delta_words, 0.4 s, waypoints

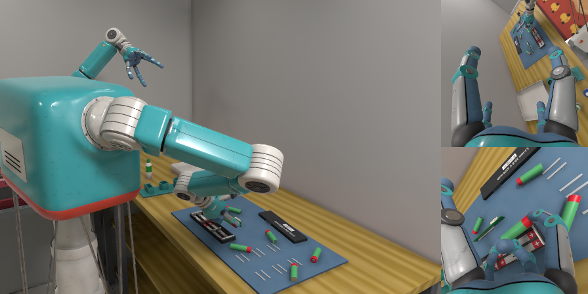R 38 545 1079, 59 69 41, -57 72 -39, 67, tips 0 -98 106, 37 0 124, 0 -17 79, -36 0 124. L -292 112 1490, 66 57 -48, -70 25 -67, 126, tips 0 73 123, 73 0 123, 0 -73 123, -73 0 123. Camera 619, 0 27 96, 100 -1 0

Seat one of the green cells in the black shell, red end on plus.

R left 21 down 11 away 9 cw 3 close 1t500499499i487500497m500500500r514500497 L right 0 tipaway 0
